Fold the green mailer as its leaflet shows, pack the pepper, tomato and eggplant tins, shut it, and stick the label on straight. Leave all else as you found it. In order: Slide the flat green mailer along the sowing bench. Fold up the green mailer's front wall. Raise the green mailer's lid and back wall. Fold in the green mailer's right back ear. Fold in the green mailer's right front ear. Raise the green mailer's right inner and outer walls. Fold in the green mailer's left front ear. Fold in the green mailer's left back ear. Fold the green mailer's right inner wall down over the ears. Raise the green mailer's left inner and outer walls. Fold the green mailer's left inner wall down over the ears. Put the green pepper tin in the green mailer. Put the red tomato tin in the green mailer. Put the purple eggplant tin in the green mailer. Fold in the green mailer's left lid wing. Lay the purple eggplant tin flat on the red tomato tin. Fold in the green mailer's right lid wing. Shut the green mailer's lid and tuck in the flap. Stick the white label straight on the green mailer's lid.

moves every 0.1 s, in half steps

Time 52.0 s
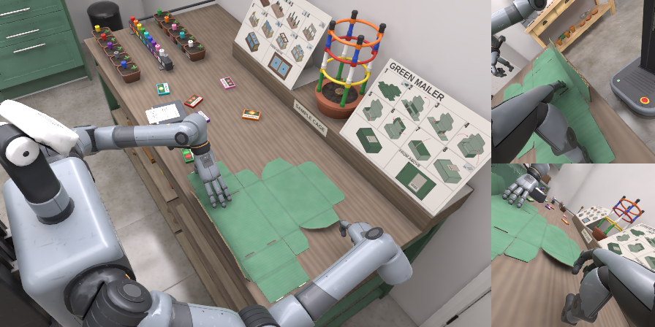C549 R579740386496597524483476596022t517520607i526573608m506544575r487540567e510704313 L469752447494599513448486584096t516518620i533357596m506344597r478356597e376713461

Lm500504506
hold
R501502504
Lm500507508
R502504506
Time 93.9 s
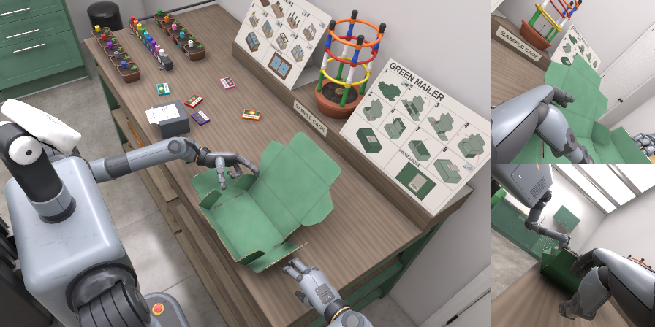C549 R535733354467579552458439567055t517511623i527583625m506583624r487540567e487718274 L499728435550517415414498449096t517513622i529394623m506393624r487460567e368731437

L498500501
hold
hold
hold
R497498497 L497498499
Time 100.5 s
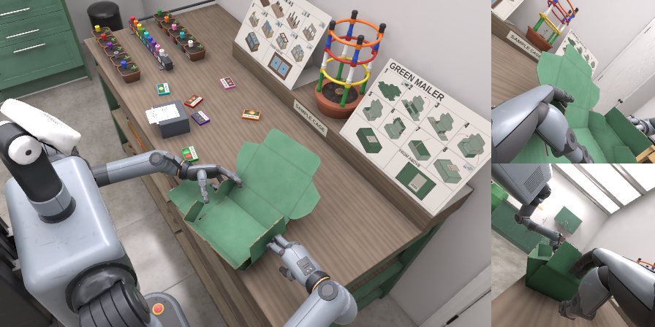C549 R525732370466579551456439566055t517511623i527583625m506583624r487540567e486721278 L486733427555517418416503445096t517513622i529394623m506393624r487460567e353730427

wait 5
Ri500500499
hold
hold
Ri500501500
hold
hold
Ri500501500
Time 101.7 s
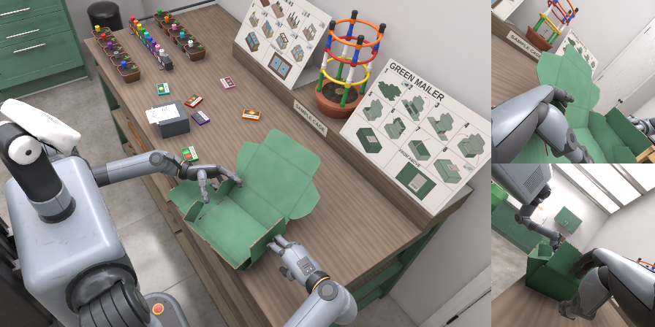C549 R525732370466579551456439566055t517511623i527582624m506583624r487540567e486721278 L486733427555517418416503445096t517513622i529394623m506393624r487460567e353730427

hold
hold
Ri500502501
hold
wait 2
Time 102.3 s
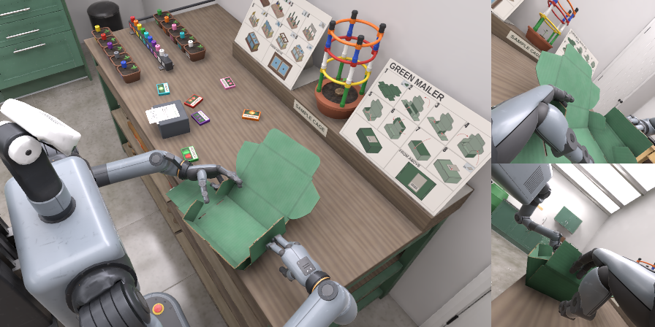C549 R525732370466579551456439566056t517511623i527584625m506583624r487540567e486721278 L486733427555517418416503445096t517513622i529394623m506393624r487460567e353730427

hold
hold
Ri500500499
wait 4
Ri500500501
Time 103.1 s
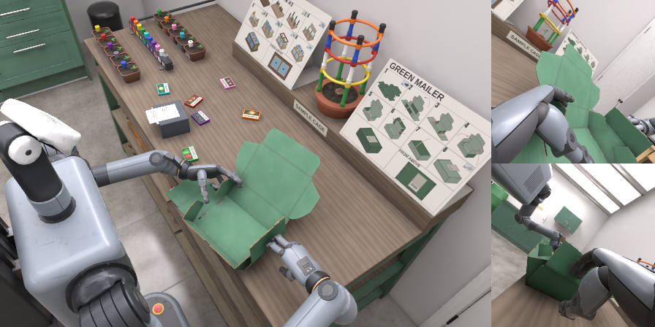C549 R525732370466579551456439566056t517511623i527583624m506583624r487540567e486721278 L486733427555517418416503445096t517513622i529394623m506393624r487460567e353730427

hold
hold
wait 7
Ri500500499
R505500496500494500500
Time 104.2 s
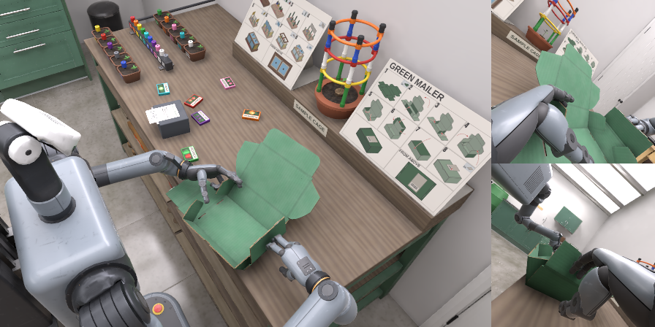C549 R525732370465579551456439566055t517511623i527582625m506583624r487540567e486721278 L486733427555517418416503445096t517513622i529394623m506393624r487460567e353730427

R523500482500482500500
R542496469500472500500
R552492461500468500500
R555480458499472498500e564444527
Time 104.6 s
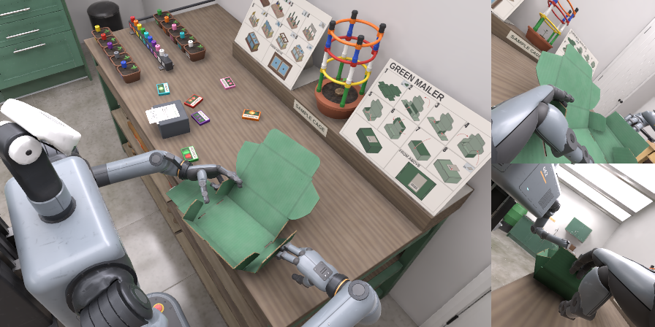C549 R534731362456579543444438555055t517511623i527583624m506583624r487540567e496716285 L486733427555517418416503445096t517513622i529394623m506393624r487460567e353730427

R554456454496484495500e557430500
R543432460490494489500e543426477
R511416488483500482500e525438468 L499500498
R477412520480502479500
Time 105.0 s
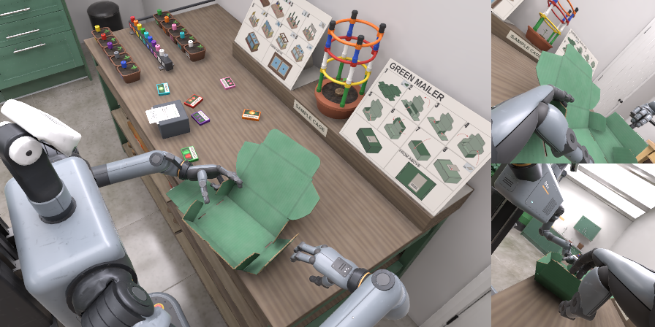C549 R540716357462586534436449558055t517511623i527583624m506583624r487540567e505702282 L486733426554517418416503445096t517513622i529394623m506393624r487460567e353730427

R452422544480502477500
R437442557480504477500 L498500501
R430468566481506481500
R424488570482506485500
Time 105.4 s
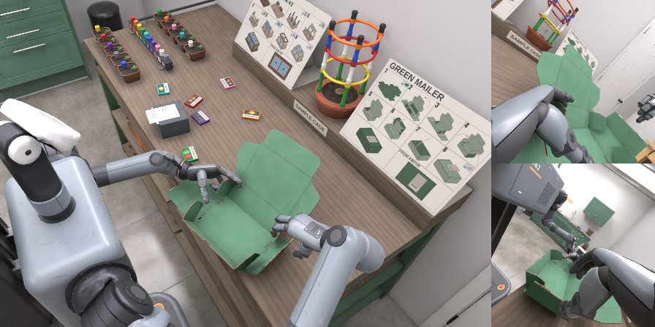C549 R527706369478595521432470566055t517511623i527583624m506583624r487540567e506697279 L486733426554517418416503445096t517513622i529394623m506393624r487460567e353730427

R423498571485506486500
R423498571485508486500e511504526
R421498573487508486500
R421498573486508484500
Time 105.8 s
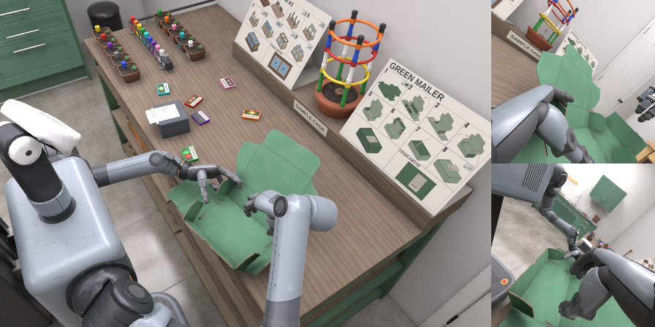C549 R511706384490599510433486573055t517511623i527583624m506583624r487540567e509696285 L486733426555517418416503445096t517513622i529394623m506393624r487460567e353730427

R421502571484506484500
R427514565485506486500
R447546550490506491500
R468576530496504493500 L500498500
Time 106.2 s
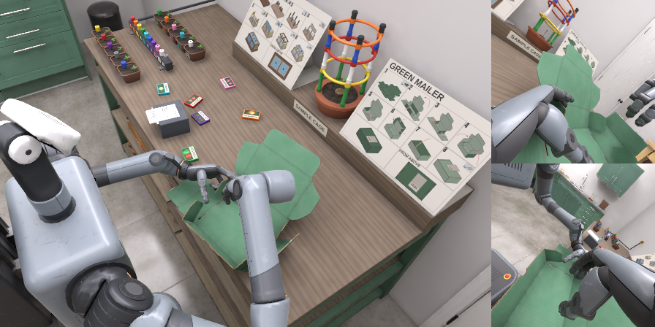C549 R497713396499600500436499576055t517511623i527583624m506583624r487540567e513695296 L485733427555517418416503445096t517513622i529394623m506393624r487460567e353730427

R487594511 L501492497
R498600501 L501486497
R502602499 L499484498500498500500
R502600499500500500500 L497484499501492502500
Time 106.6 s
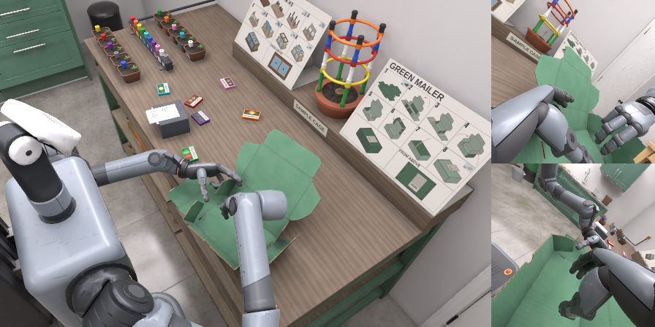C549 R497734397500600500436500577055t517511623i527583624m506583624r487540567e509703294 L486731426556517419417503444096t517513622i529394623m506393624r487460567e353730427

R500590500 L495484497499484503500
R499576498 L492480494497476503500
R499552498 L489478491495472504500
R500532500 L494478494497474503500
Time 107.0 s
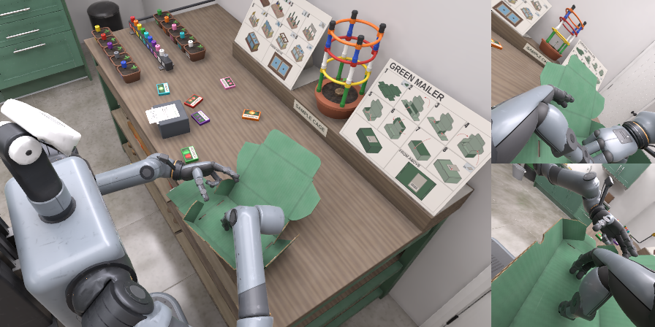C549 R497748397500600500436500577056t517510623i527583624m506583624r487540567e505709293 L484726426569517429428499430096t517513622i529394623m506393624r487460567e349731416

R503514503500506500500 L505488503499488503500
R510514503500510500500t499501501 L519498513500504500500
R515514508501516502500 L532504521500516500500
R518514511501520502500m500501501 L540502524500520500500
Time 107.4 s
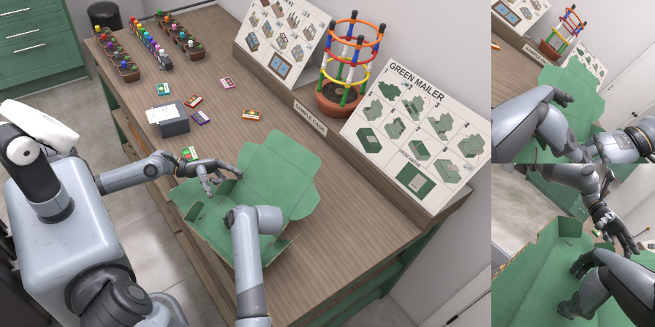C549 R498748398501600499443501582057t519509624i527583624m506583624r487540567e505709293 L488725428566517426425499433096t517513622i529394623m506393624r487460567e353733418

R521514512501522502500 L544500525500522500500
R522514509501522502500t497502500 L546498524500522500500
R520514510501522502500 L544498523500520500500
R518514509501520502500 L539498521500518500500
